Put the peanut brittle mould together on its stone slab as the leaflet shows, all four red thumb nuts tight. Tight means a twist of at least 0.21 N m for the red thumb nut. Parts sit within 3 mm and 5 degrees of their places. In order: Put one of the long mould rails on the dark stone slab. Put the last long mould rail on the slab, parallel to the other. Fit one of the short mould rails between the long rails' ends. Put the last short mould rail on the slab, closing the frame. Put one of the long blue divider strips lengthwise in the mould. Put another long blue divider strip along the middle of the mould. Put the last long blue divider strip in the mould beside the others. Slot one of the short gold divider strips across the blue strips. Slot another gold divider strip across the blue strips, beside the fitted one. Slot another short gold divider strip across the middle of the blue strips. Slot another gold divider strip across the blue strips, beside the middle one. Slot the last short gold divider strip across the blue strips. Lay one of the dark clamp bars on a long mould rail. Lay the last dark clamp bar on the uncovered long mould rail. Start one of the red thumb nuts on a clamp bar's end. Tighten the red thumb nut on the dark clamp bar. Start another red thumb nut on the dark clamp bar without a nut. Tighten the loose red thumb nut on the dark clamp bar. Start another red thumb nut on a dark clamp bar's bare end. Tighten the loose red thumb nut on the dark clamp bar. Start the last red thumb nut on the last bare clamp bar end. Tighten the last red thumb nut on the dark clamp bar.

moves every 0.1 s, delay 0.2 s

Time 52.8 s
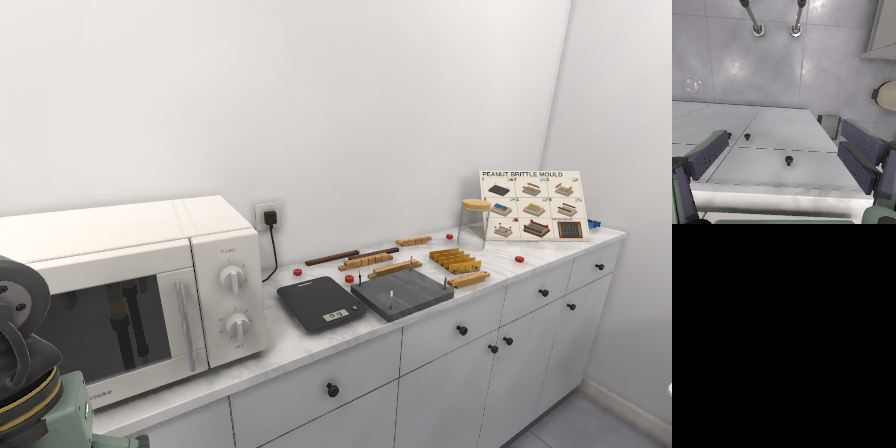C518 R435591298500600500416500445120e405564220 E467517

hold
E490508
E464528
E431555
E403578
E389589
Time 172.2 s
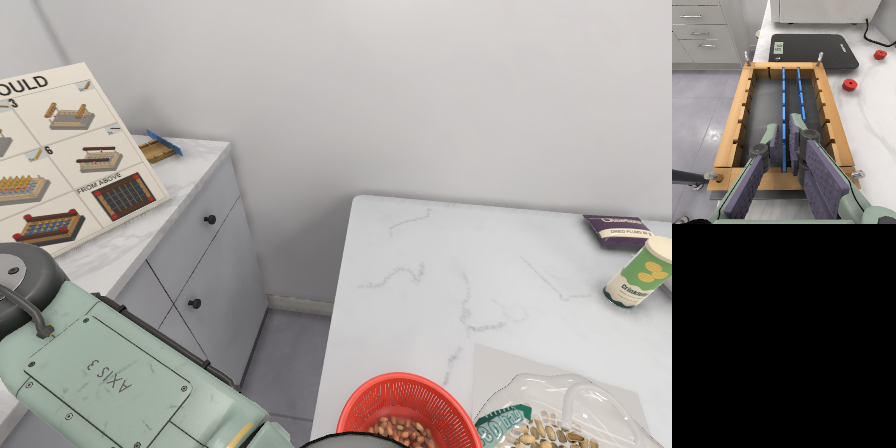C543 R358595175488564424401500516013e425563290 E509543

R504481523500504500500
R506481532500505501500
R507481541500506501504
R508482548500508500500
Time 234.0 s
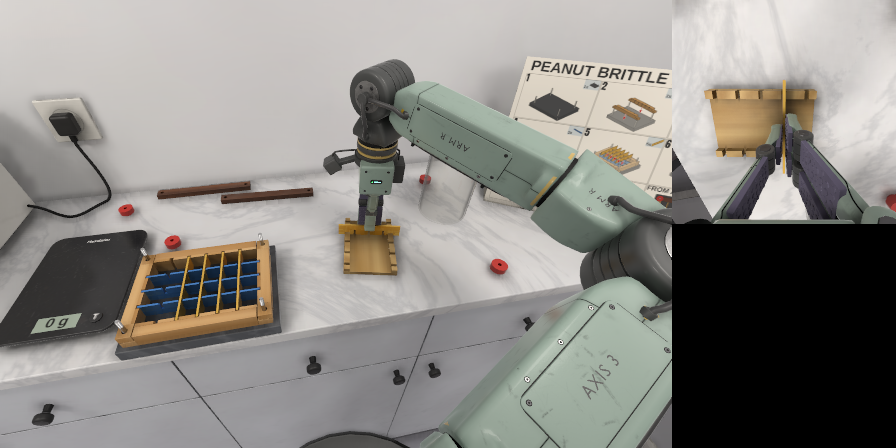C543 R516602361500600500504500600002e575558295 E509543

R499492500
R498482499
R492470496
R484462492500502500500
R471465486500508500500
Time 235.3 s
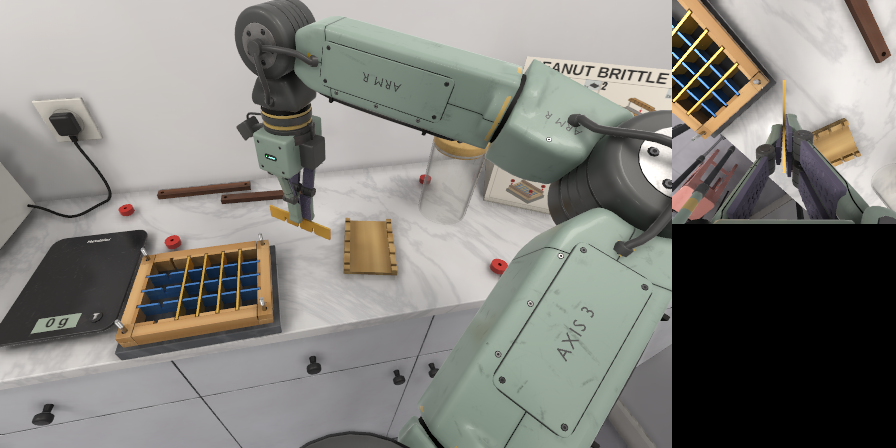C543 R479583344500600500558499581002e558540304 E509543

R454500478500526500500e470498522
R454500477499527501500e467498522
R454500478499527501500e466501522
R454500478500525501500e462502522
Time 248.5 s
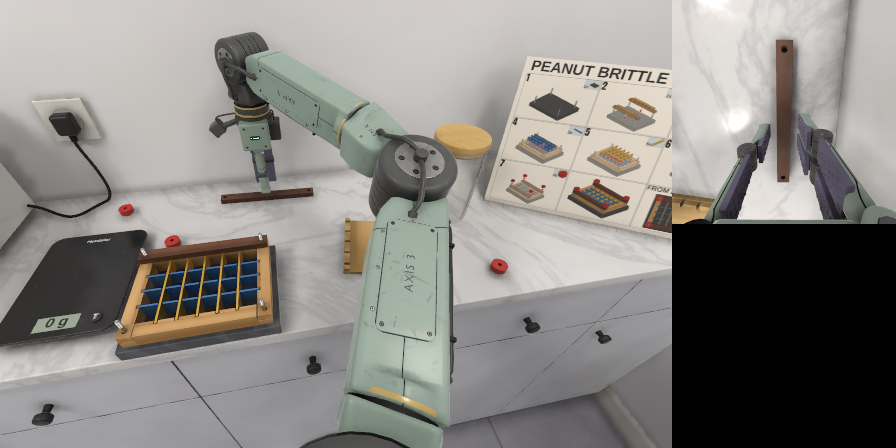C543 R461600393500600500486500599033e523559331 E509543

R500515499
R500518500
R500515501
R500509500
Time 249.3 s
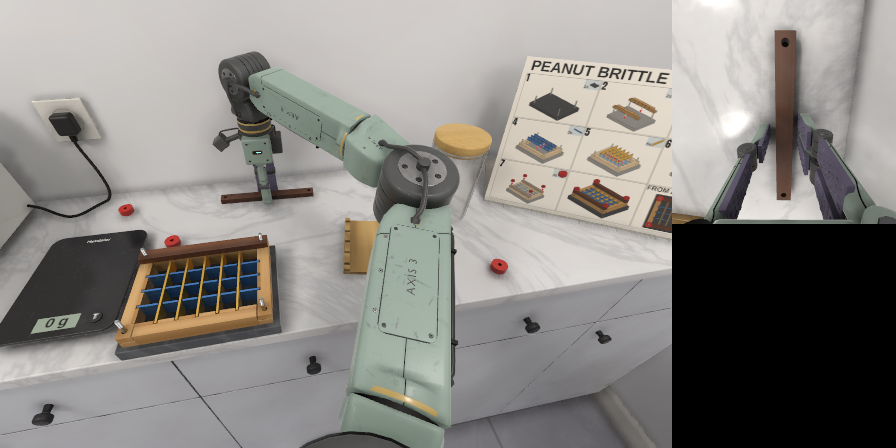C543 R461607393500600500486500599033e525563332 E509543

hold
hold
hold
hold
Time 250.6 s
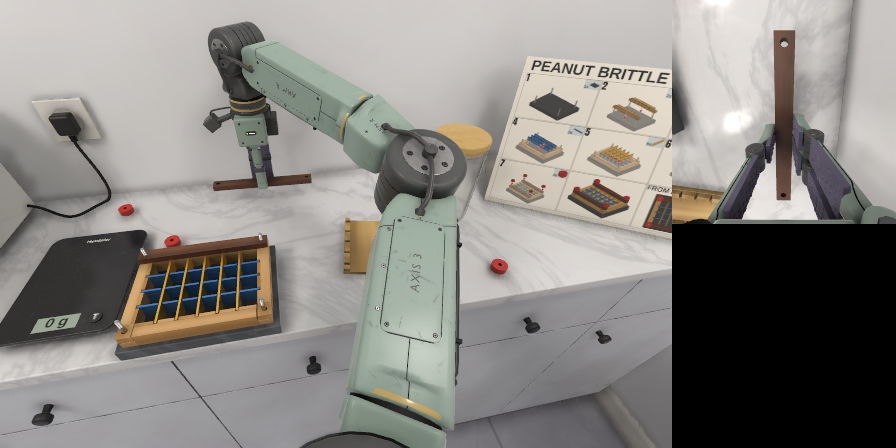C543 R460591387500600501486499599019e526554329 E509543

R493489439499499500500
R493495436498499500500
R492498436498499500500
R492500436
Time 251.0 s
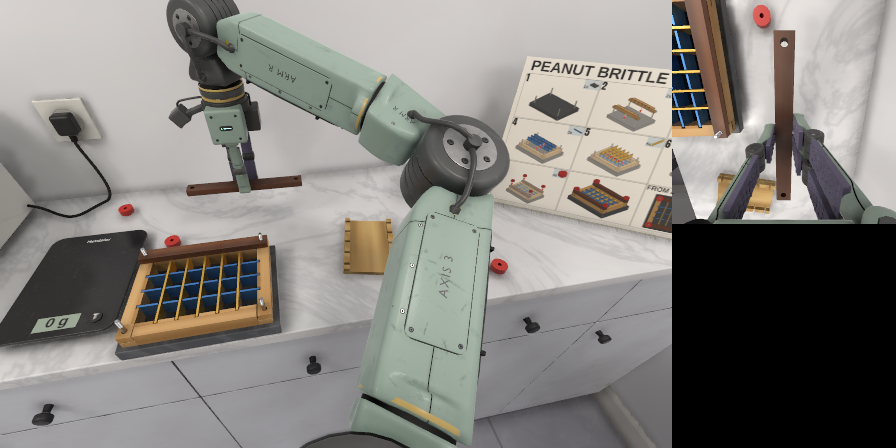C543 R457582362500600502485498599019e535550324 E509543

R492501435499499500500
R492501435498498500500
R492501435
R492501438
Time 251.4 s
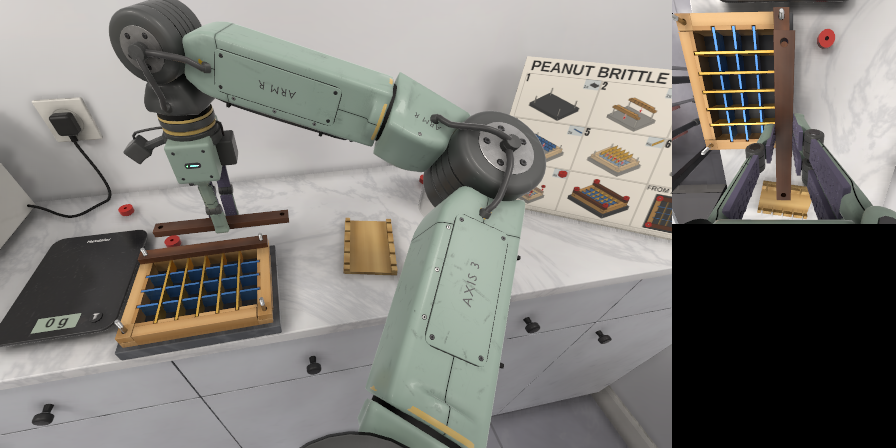C543 R453582335500600502483498599019e539546321 E509543

R493503442499499500500
R496510461
R498516482
R499512495
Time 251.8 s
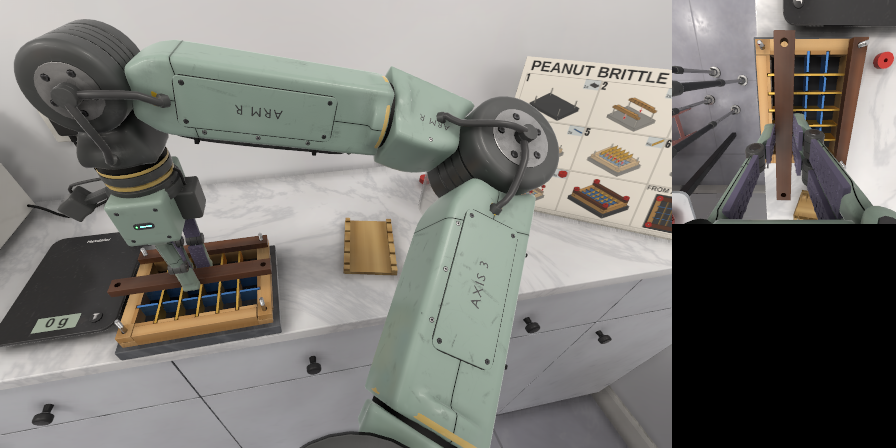C543 R450583311501600502481498598019e538542320 E509543

R499505499
hold
hold
R500502500
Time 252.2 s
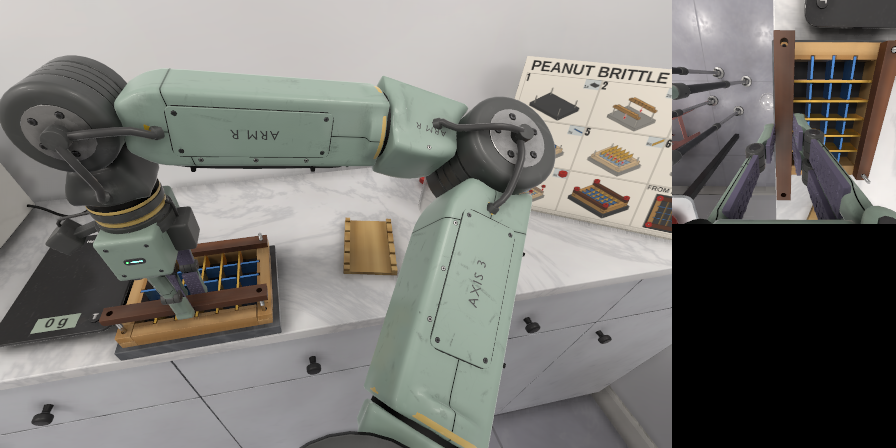C543 R450587308500600500482500598019e538544320 E509543

R500505500
R500507500
R500507500499500501500
R500507500
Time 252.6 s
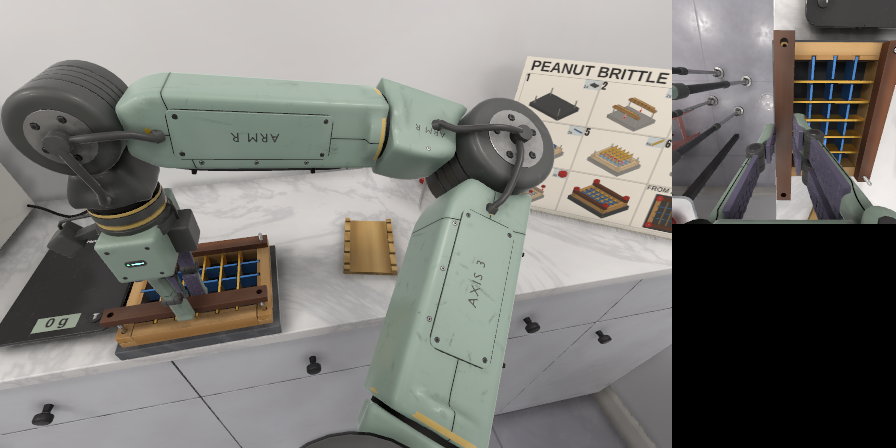C543 R450589308500600500481500598019e538544321 E509543

R500507500500500500500
R500508500
R500508500
R500508500
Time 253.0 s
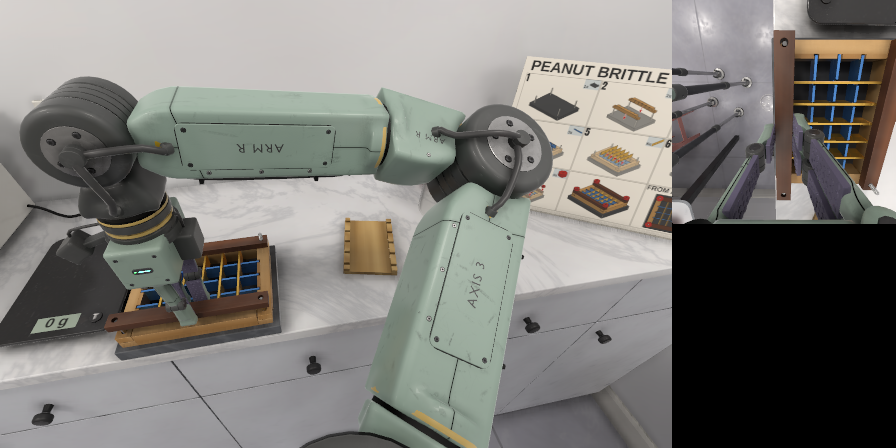C543 R450592308500600500481500598019e538546321 E509543

R500508500
R500505500
R500502500
hold
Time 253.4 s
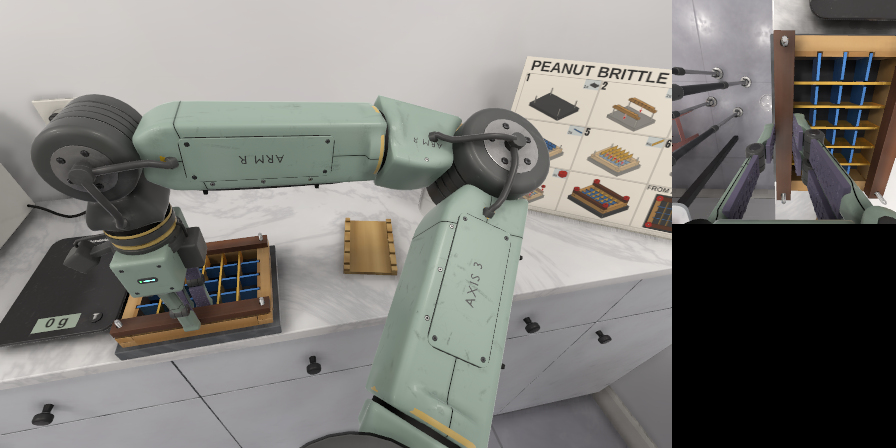C543 R450595308500600500481500598019e539547322 E509543

hold
R500500500500500500515
R500500500500500500514
hold
hold
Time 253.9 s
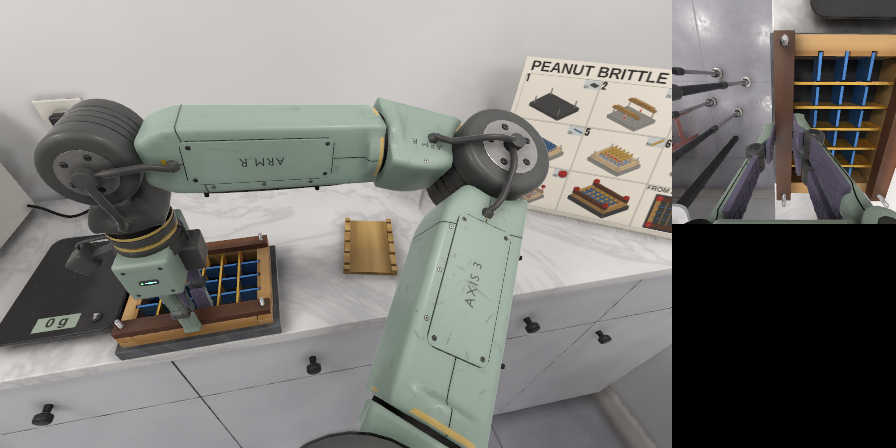C543 R450595308500600500481500598024e539547322 E509543

hold
hold
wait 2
R503492501
R509483502
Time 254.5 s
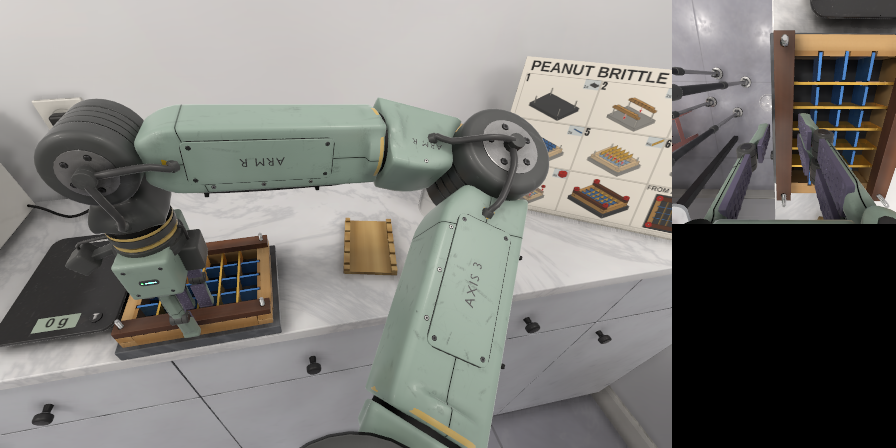C543 R450595308500600500481500598034e539547322 E509543

R525483506
R541488511500499500507
R552495514e550511471
R557498515500498500500e554508461
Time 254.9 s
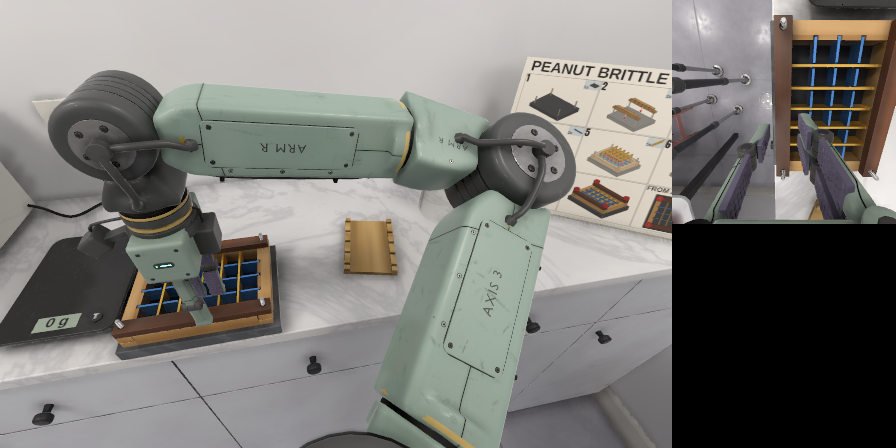C543 R460589311500600500481500598034e548548317 E509543

R558500515500497499500e551503453
R559500515500497499500e548501447
R560500515500497499500e541497443
R558500515500497499500e533498446
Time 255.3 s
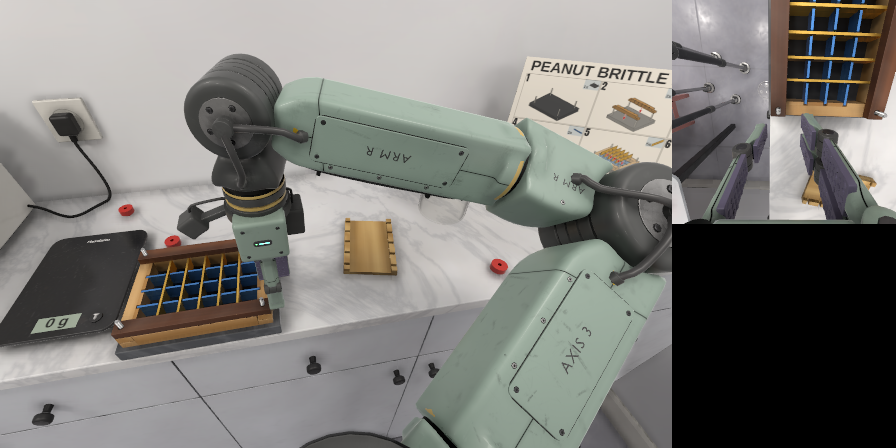C543 R485589317499600500478500597041e570551297 E509543

R559501516500497499500e527496445
R559500516500497499500e521498450
R558500515500497499500e515496454
R559500515500497500500e512500459
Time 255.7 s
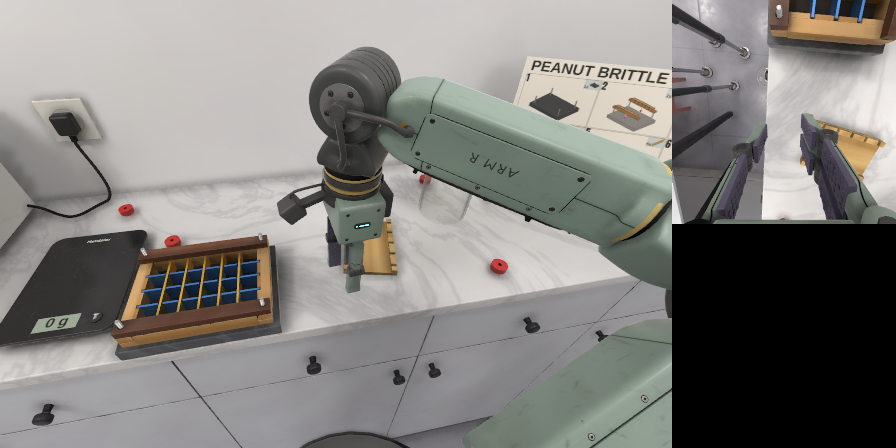C543 R509589323499600500473500596041e582551275 E509543

R558500516501497499500e507496464
R558500516501497499500e505500472
R557500515500497499500e504501478
R557500515500497499500e501496481
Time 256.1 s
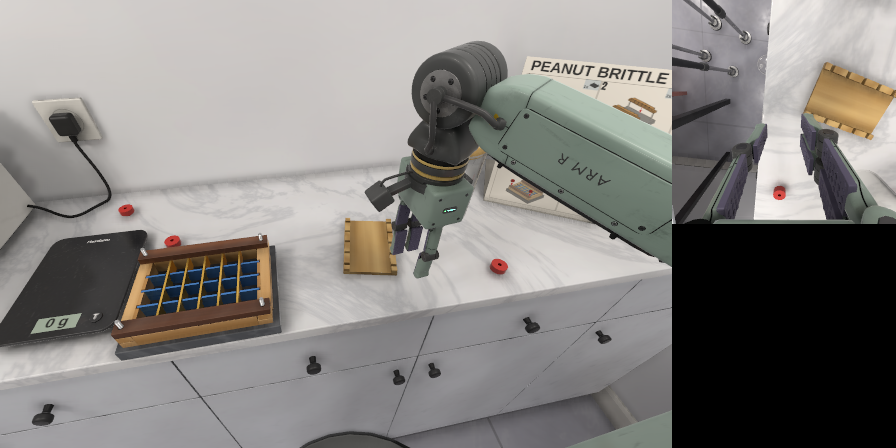C543 R535589330499600500469500595041e586550259 E509543

R558500516501497499500e501498487
R557502516501498499500
R553511515
R545521512500499499500
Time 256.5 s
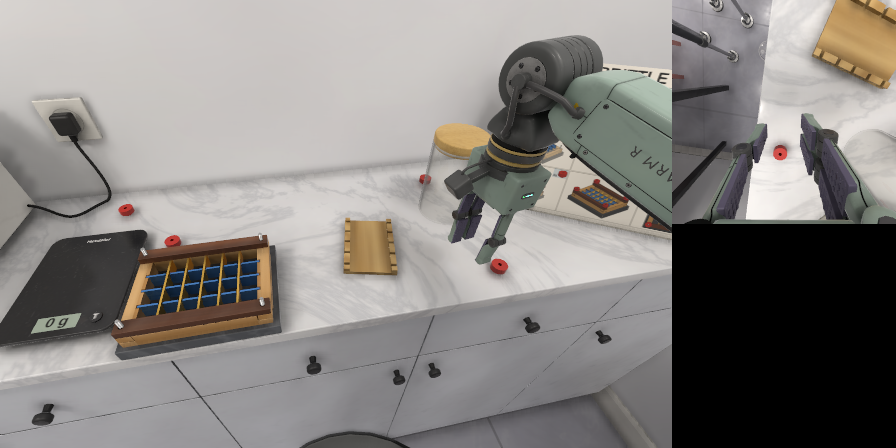C543 R559589336499600500465500594041e587551253 E509543

R528524508e502506496
R512522504e499495495
R502513502e498493496
hold
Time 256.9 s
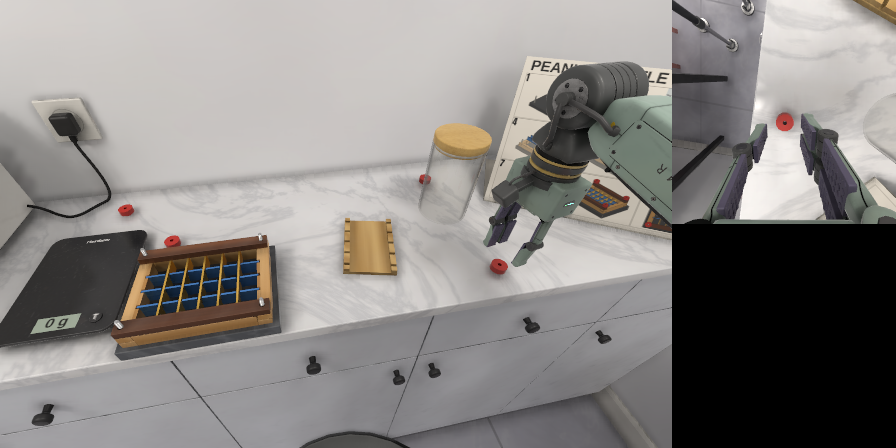C543 R573598339499600500464500593041e588554252 E509543

hold
R500500501
hold
hold
R500508500
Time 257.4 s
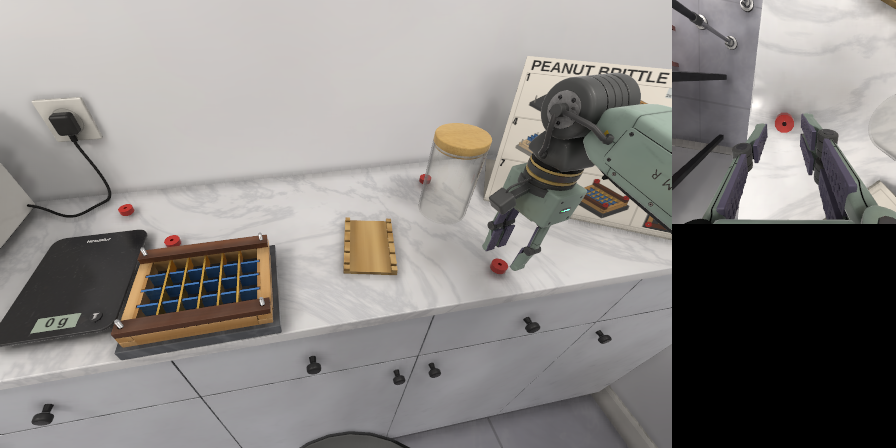C543 R573599340500600500464500593041e588553252 E509543

R500516500
R500519500
R499516500
R499510500
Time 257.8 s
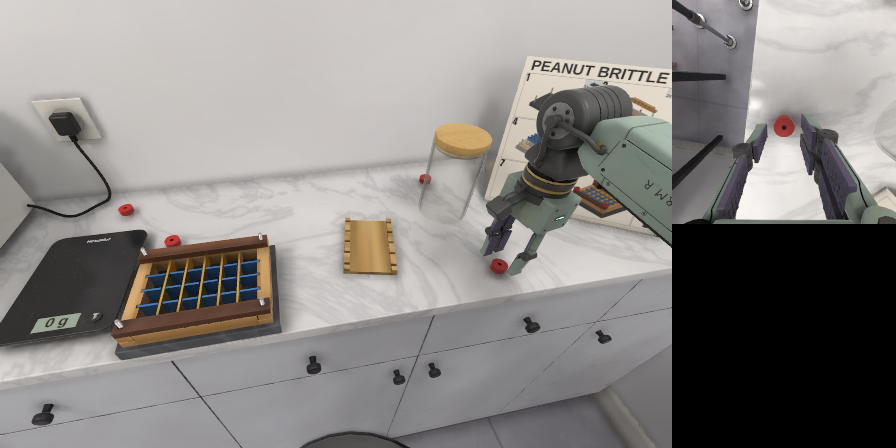C543 R572604340500600500464500593041e589556251 E509543

R500504500
hold
R500499500500500500460
hold
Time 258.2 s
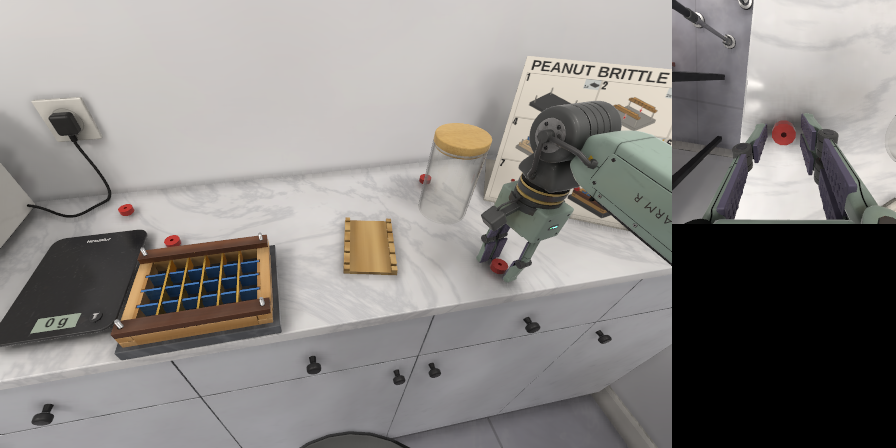C543 R572607340500600500464500593041e589557251 E509543

hold
hold
hold
hold
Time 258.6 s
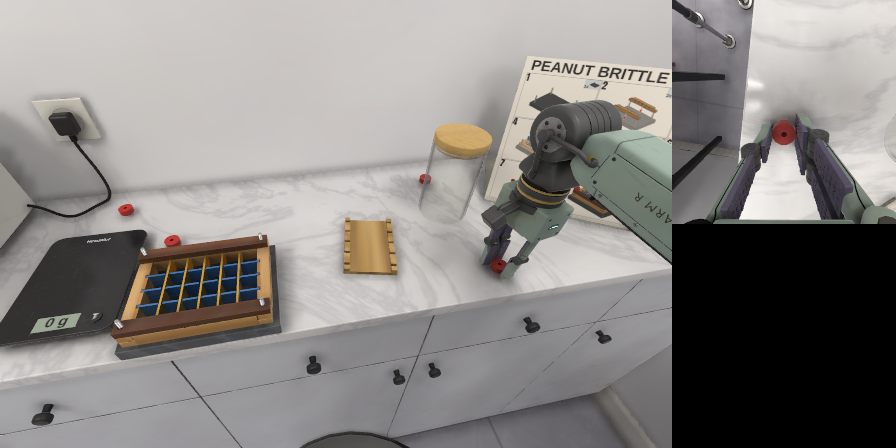C543 R572607340500600500464500593026e589557251 E509543

hold
hold
R500491500
R498479499
R491465497
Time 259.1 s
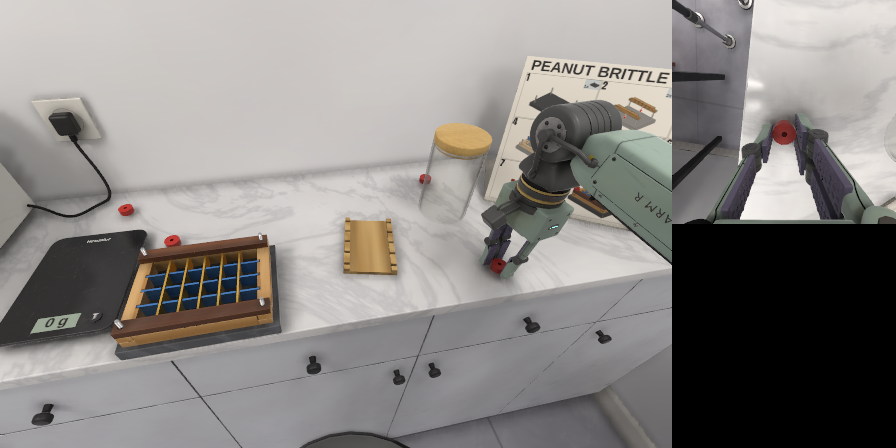C543 R572606340500600500464500593026e589556251 E509543

R483456495500498500500
R471457493500490500500
R462466490500482500500
R458478488499474500500
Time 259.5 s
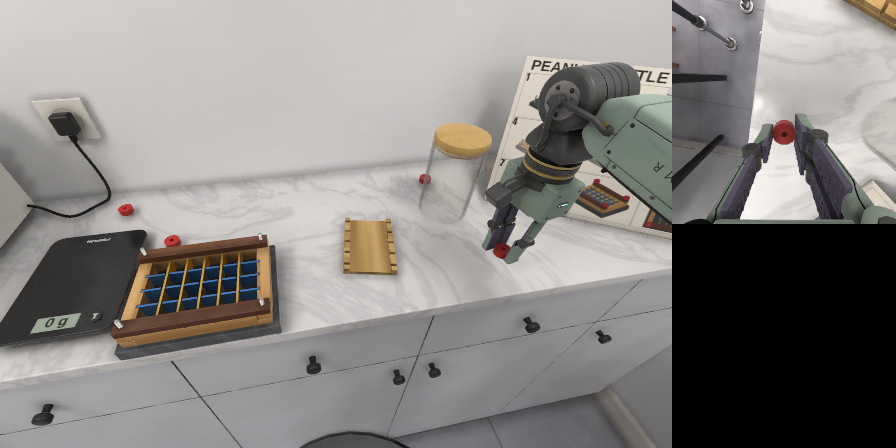C543 R567591338500600501462499592026e586548252 E509543

R457486488499468500500
R456493488499464501500
R457498488499464501500e500504514
R458500488499464500500
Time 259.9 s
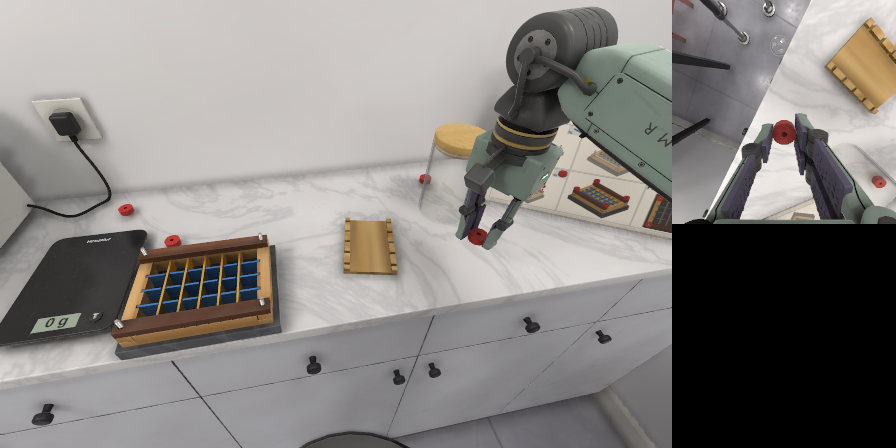C543 R549582333501600501428500570026e586547255 E509543

R456500488500463500500e499504518
R457501488500465501500e495494513
R457501488499465501500e494492515
R457500488499464501500e494499524
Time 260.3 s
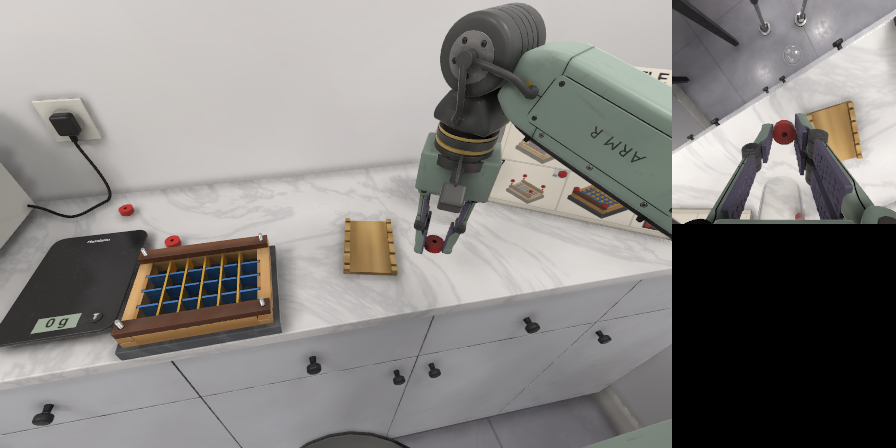C543 R531582328501600500403501524026e585547262 E509543

R457500489500464501500e494505530
R458501489500465501500e492505533
R457500488500465500500e489504536
R458500488500465500500e485504538
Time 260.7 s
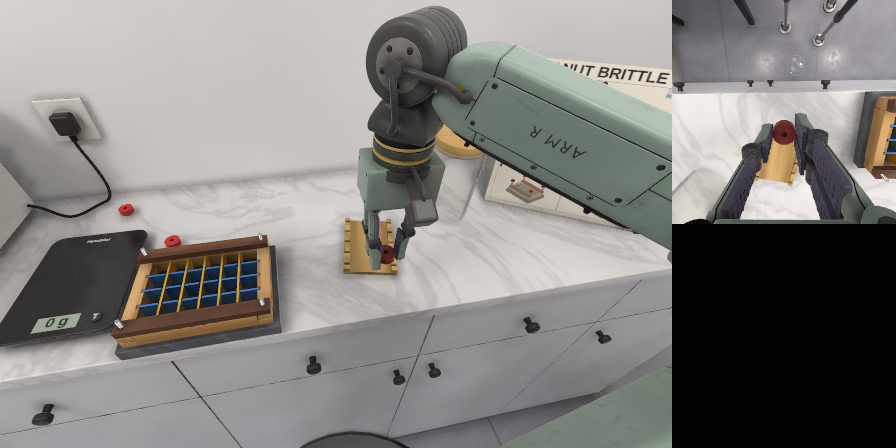C543 R512582323500600500404500471026e581547274 E509543

R458500488499465501500e482503539
R456500488499465501500e477501541
R454501488500468500500e472498542
R452502487500476500500e467498543
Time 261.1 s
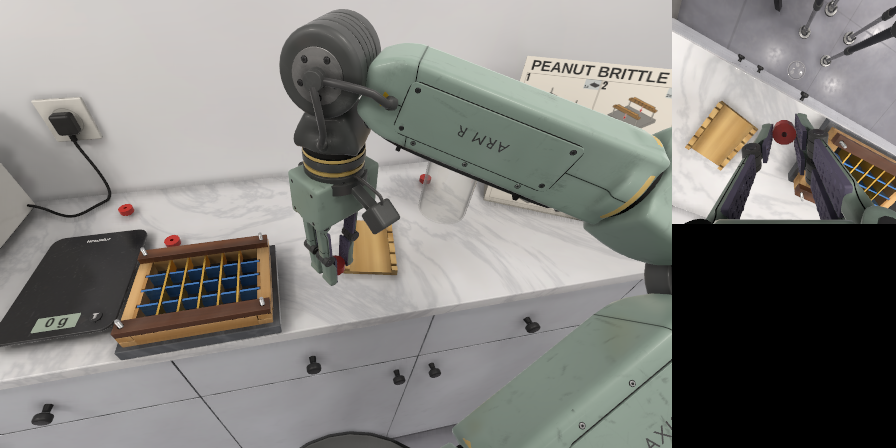C543 R494582318500600500432500427026e573548291 E509543

R454503487500484501500e466497538
R469510491500491501500
R485516496
R496512499
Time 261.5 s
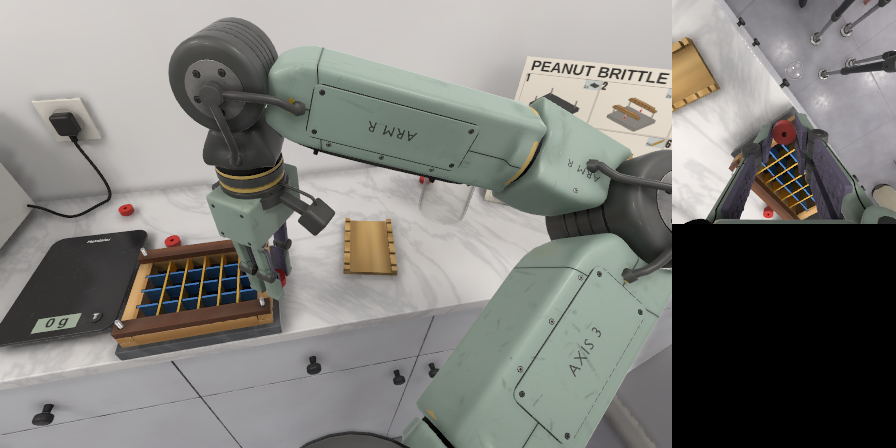C543 R475583313501600500459501409026e561546306 E509543

R500504500
hold
hold
R500503501
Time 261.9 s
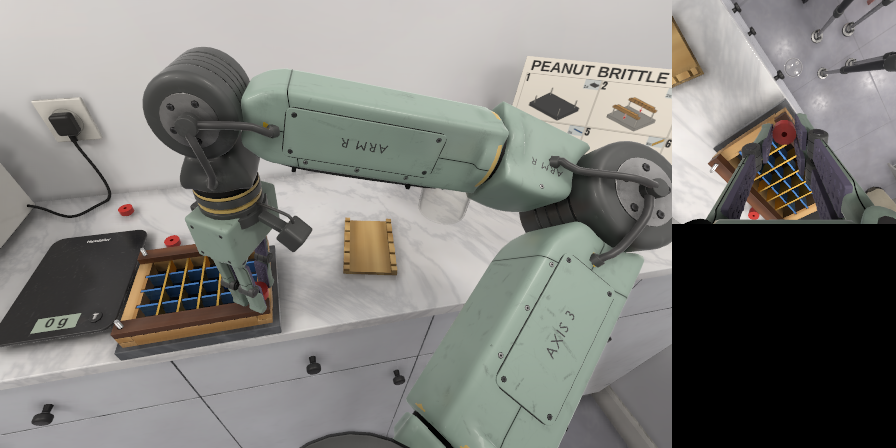C543 R473587312500600500460500408026e561548307 E509543

R500506501499500500500
R500507500
R500508500
R500508500
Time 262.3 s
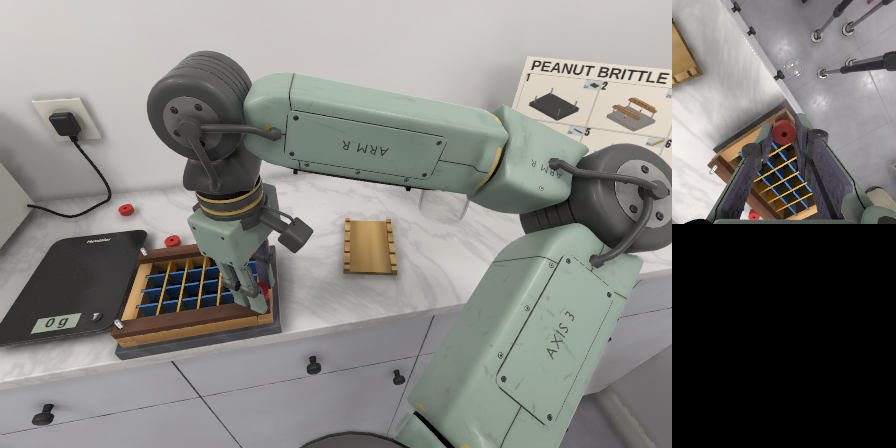C543 R473588313500600499460499409026e561549307 E509543

R500506500
R500503500
R500501500500503500500
R500501500500516500500
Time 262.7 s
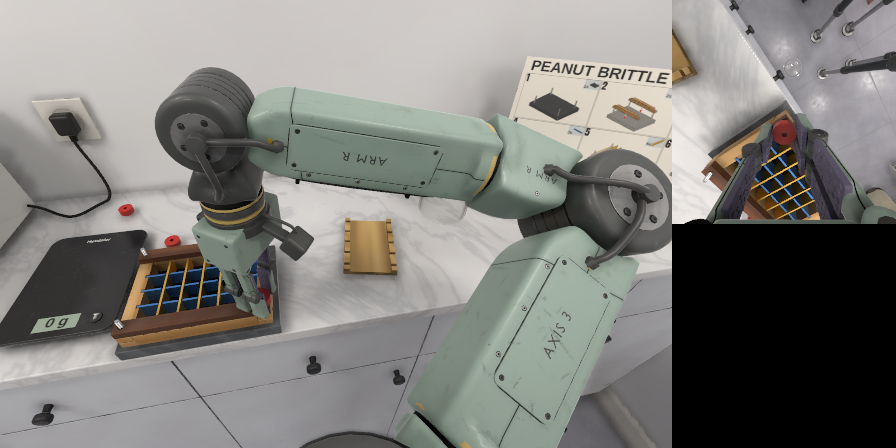C543 R473591312500600499460499409026e561550307 E509543

R500501500500531500500e504479485
R500501500500544500500e503475482
R500501500500552500500e502489491
R500501500500555500500e501499498
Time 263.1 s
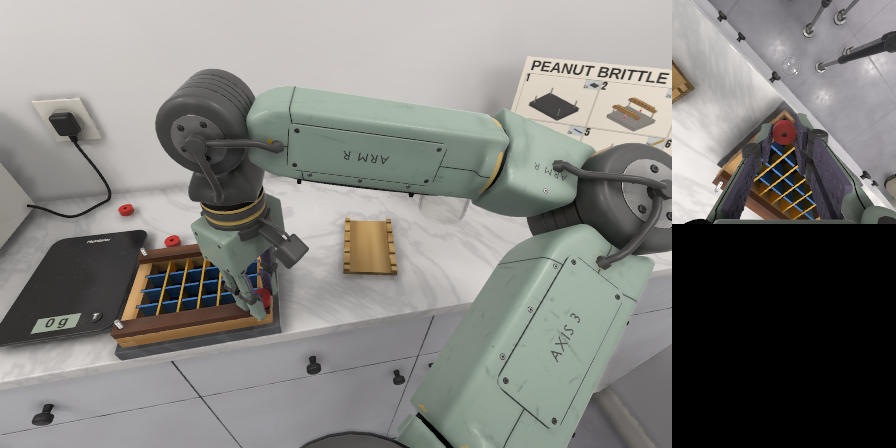C543 R473591313500600499433499426026e562543302 E509543

R500501500500555500500e500502501
R500501500500555500500e500501500
R500501500500556500500e500498498
R500501500500556500500e500496497
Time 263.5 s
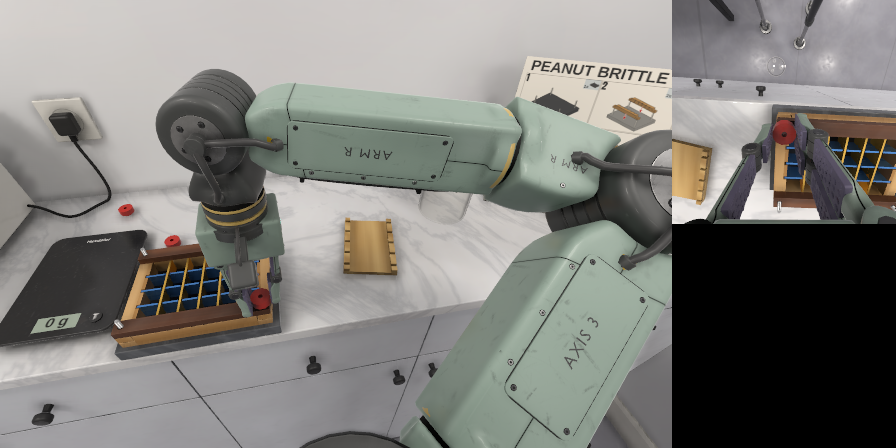C543 R473591312500600500400499496026e562543302 E509543

R500501500500556500500e500500500
R500501500500556500500e500504503
R500501500500556500500e500504503
R500501500500555500500e500499499
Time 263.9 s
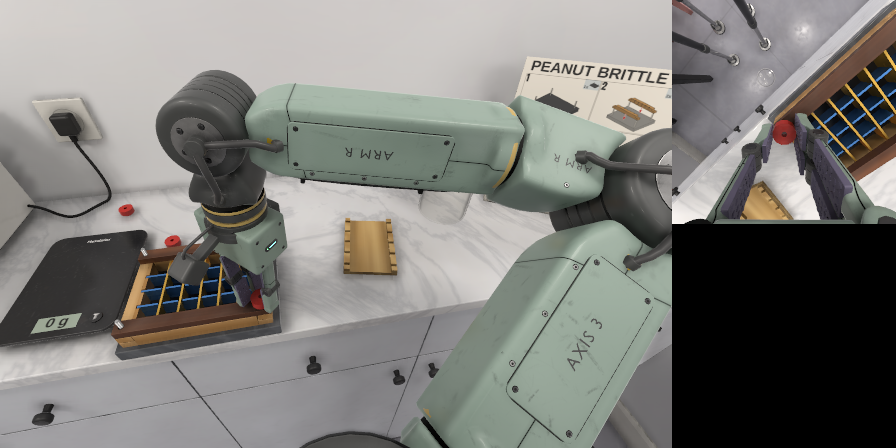C543 R473591312499600500430499571026e562543302 E509543

R500501500500556500500e500497498
R500500500500556500500e500499500
R500500500500556500500e499503503
R500500500500556500500e499503503
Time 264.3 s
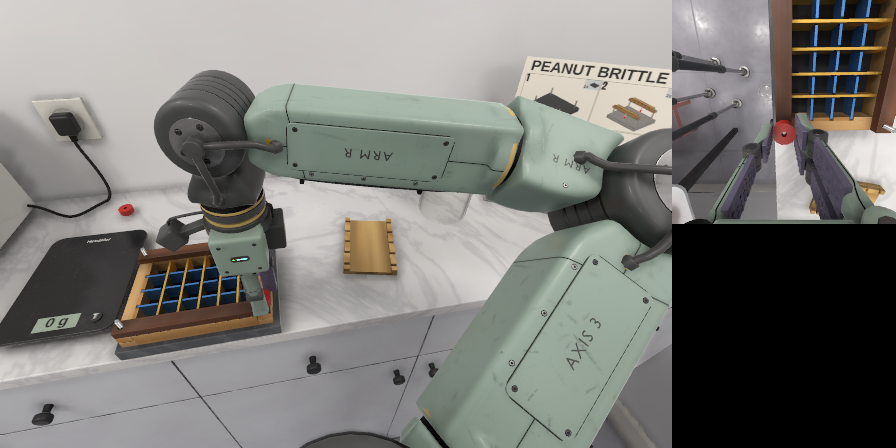C543 R473591312500600501503499600026e562542301 E509543

R500500500500557500500e499499500
R500500500500555500500e500496498
R500500500500555500500e500498499
R500500500500556500500e500500500
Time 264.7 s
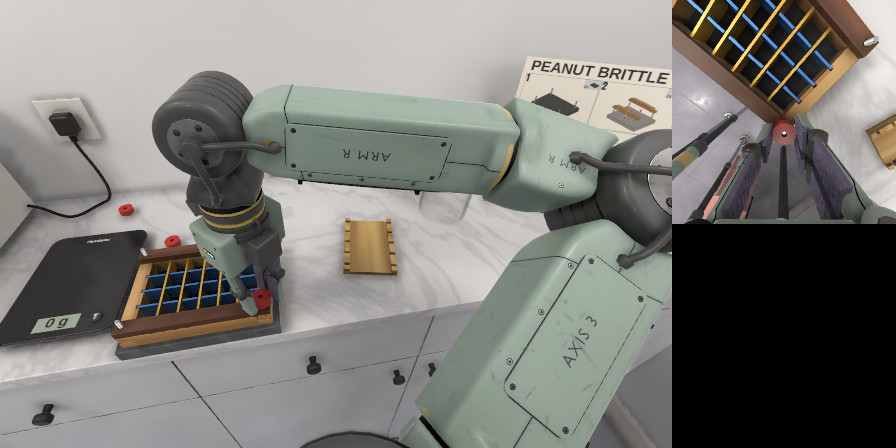C543 R473591312500600501576499565026e562542302 E509543

R500500500500555500500e499504503
R500500500500556500500e500501502
R500500500500555500500e500498499
R500500500500556500500e500499499
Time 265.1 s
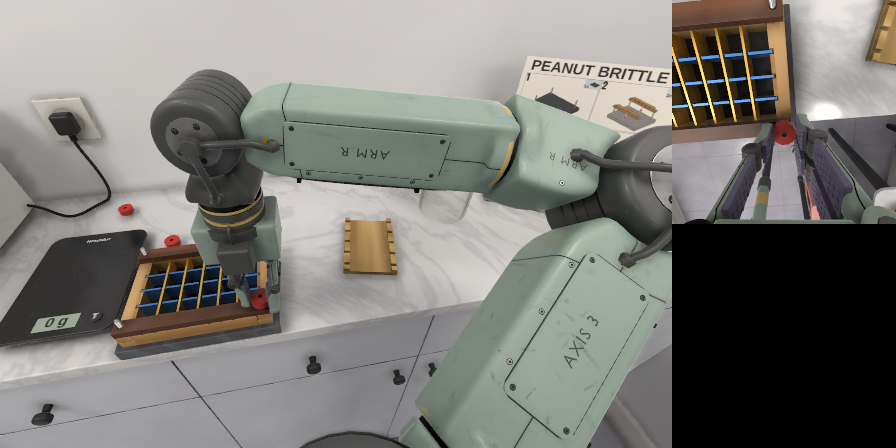C543 R473591312501600501599499490026e562542302 E509543

R500500500500555500500e500501501
R500500500500550500500e500498499
R500500500500540500500
R500500500500523500500
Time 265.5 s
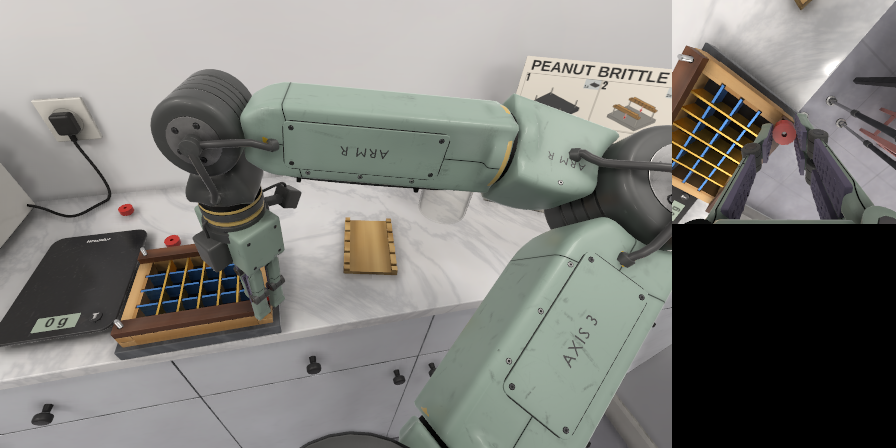C543 R473591312501600500561500421026e562542302 E509543

R500500500500509500500
hold
hold
R500500500500500500514
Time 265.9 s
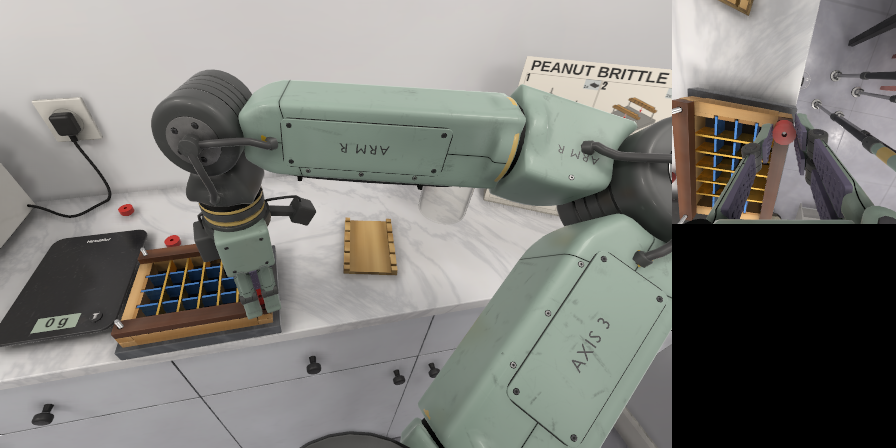C543 R473591312501600500536500407026e562538299 E509543

R500500500500500500509
hold
hold
hold
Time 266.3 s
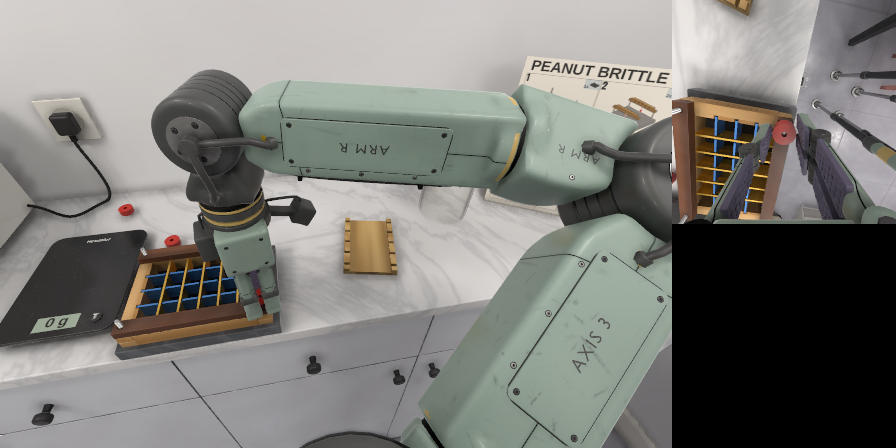C543 R473591313501600500536500407035e562538299 E509543

hold
R500500500500491500500
R499500500500476500500e500518514
R499500500500460500500
R500500500500450500500
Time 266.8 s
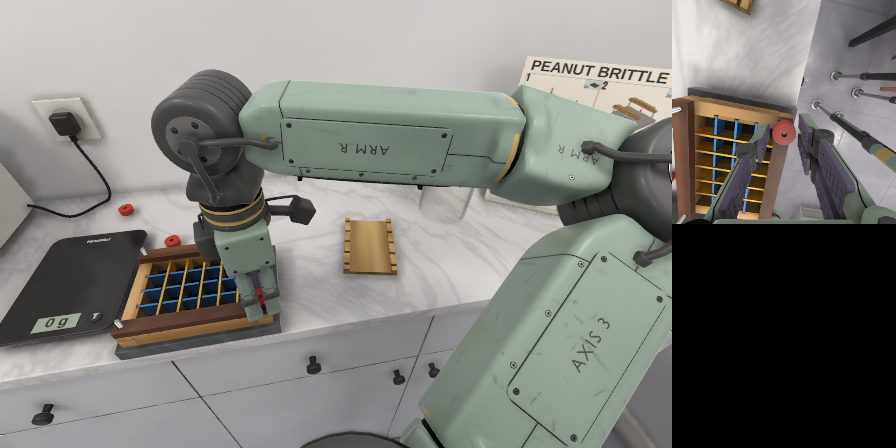C543 R473591313501600500545500411035e562542302 E509543

R500500500500444500500e497521514
R500501500499444500500e498512508
R500500500500442500500e499504503
R500500499500442500500e500502501
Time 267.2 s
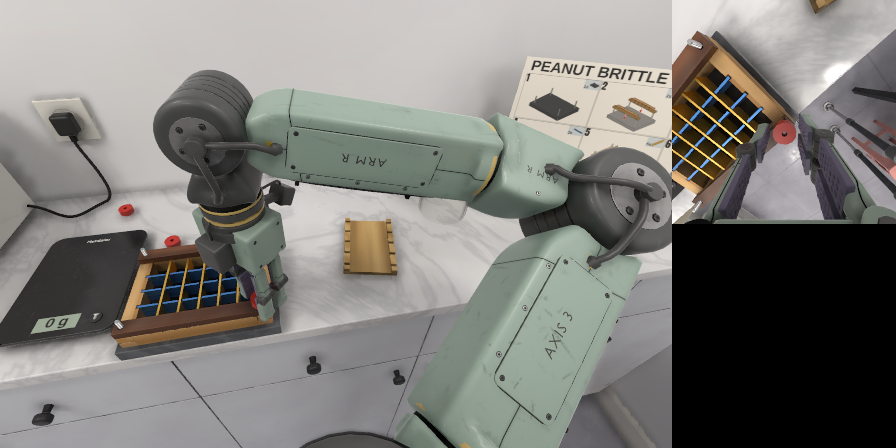C543 R473591312500600500593500464035e561551308 E509543

R500500499500442500500e500499499
R500500500500443500500e501497498
R500500500500444500500e500501501
R500500500500442500500e500502501
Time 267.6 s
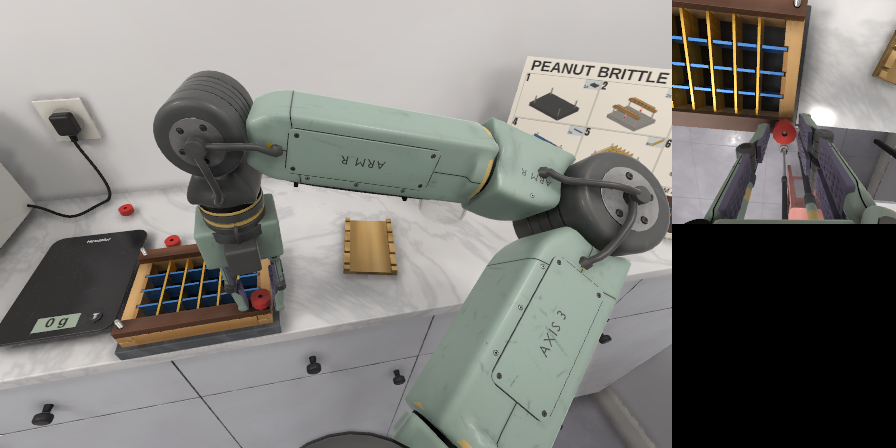C543 R473591312500600500589500546035e561551308 E509543

R500500500500443500500e501501500
R501500500500442500500e502499498
R501500499500442500500e502499498
R500500500500442500500e501498498
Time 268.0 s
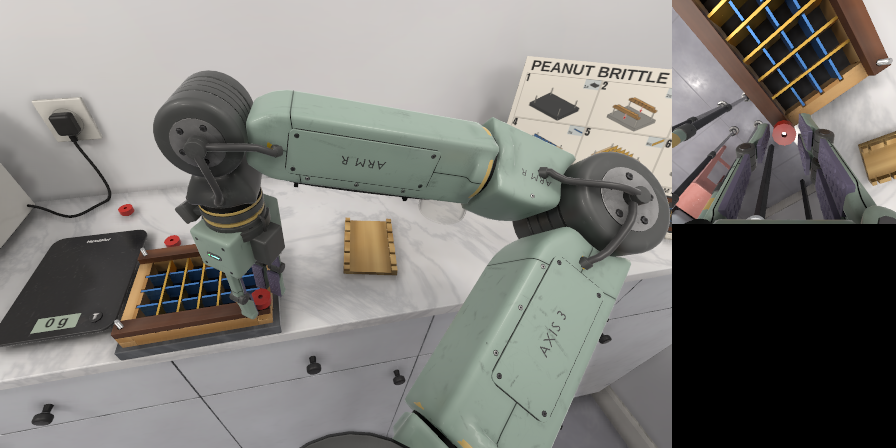C543 R473591312500600500525500597035e561551308 E509543

R500500500500443500500e500502501
R501500500500444500500e500503501
R500500500500443500500e501498498
R500500500500442500500e500499499
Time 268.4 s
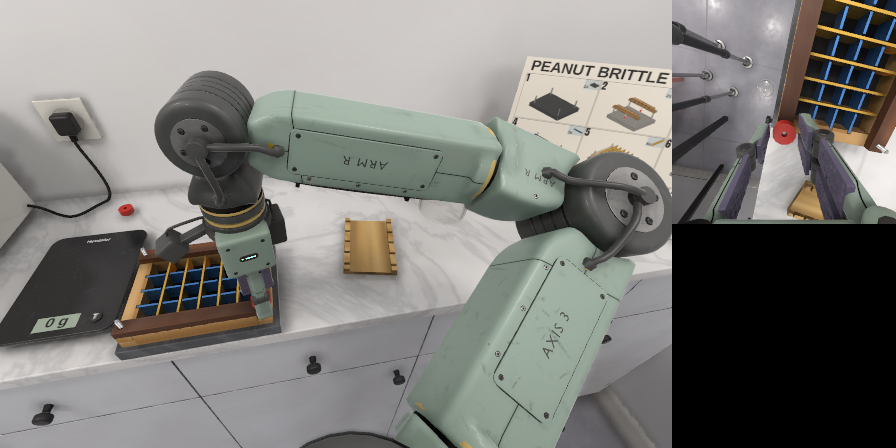C543 R473591312500600500444500583035e561552308 E509543

R500500501500443500500e500501501
R500500501500442500500e501502501
R500500500500443500500e500500500
R500500500500444500500e500498499
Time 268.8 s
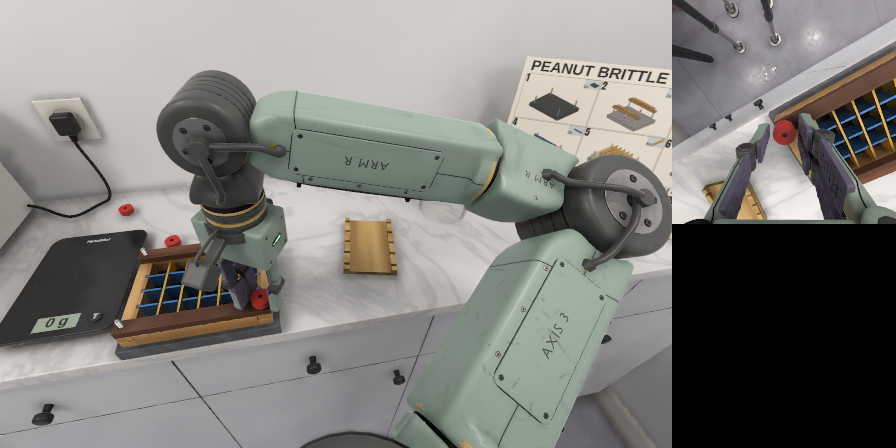C543 R473591312500600500401500512035e561552308 E509543

R500500501500447500500e499502502
R500500500500453500500e500500500
R500500500500466500465e500499499
R500500500500485500500
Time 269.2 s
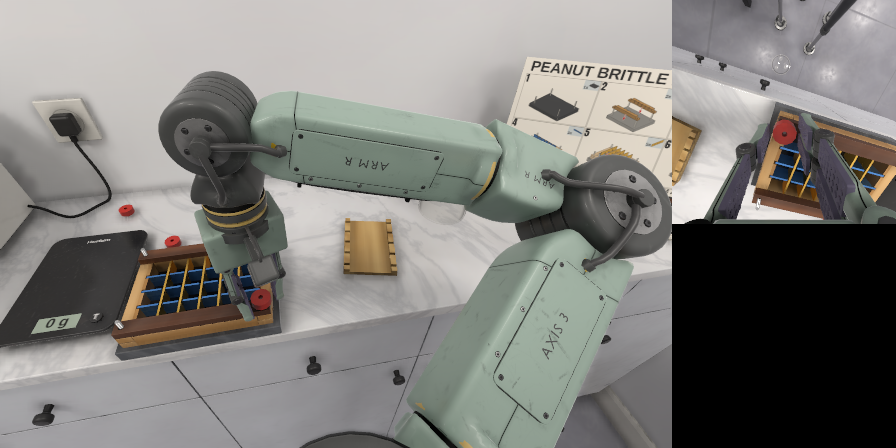C543 R473592313500600500422500437035e561552308 E509543

R500500500500496500500
hold
hold
hold
